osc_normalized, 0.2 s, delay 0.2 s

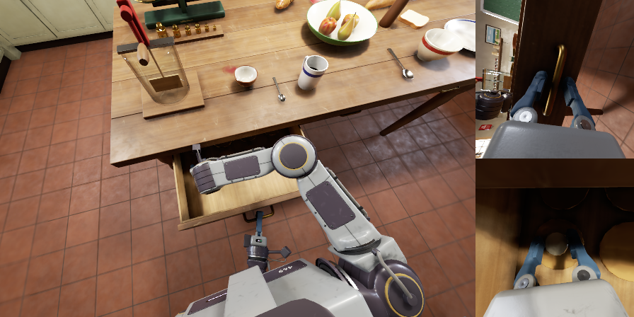R 455 62 32, 63 16 -76, 25 -97 0, 35. L 200 -92 43, 89 -42 -18, -19 1 -98, 24. Base. Camera 213 -18 624, 34 -11 -93, -32 -95 0

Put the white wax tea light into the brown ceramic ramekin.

[-0.062, -0.019, 0.151, 0.000, 0.000, 0.088, 0.10, 0.000, 0.000, 0.000, 0.000, 0.000, 0.000, 0.33, 0.000, 0.000, 0.000]
